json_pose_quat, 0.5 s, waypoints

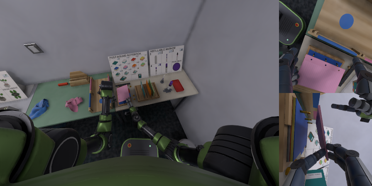R 516 122 850, 87 45 19, -27 12 95, 0, tips 0 -6 144, 12 8 146, -12 9 146. L 532 279 901, 0 0 -100, 82 57 0, 126, tips 0 75 145, 12 -74 147, -12 -74 147. Base. Head 2 58. Camera 102 3 1648, 52 1 -85, 3 -100 0
{"right": {"position": [0.516, 0.122, 0.850], "rotation": [0.476, 0.265, 0.579, 0.606], "gripper": 0.000, "thumb": [0.000, -0.006, 0.144], "index": [0.012, 0.008, 0.146], "middle": [-0.012, 0.009, 0.146]}, "left": {"position": [0.532, 0.279, 0.901], "rotation": [0.001, 0.462, 0.887, 0.001], "gripper": 0.126, "thumb": [0.000, 0.075, 0.145], "index": [0.012, -0.074, 0.147], "middle": [-0.012, -0.074, 0.147]}, "base": [0.000, 0.000, 0.000], "head": [0.027, 1.018]}

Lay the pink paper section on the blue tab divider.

{"right": {"position": [0.516, 0.124, 0.840], "rotation": [0.472, 0.270, 0.575, 0.612], "thumb": [0.000, 0.019, 0.129], "index": [0.012, -0.017, 0.131], "middle": [-0.012, -0.017, 0.131]}}
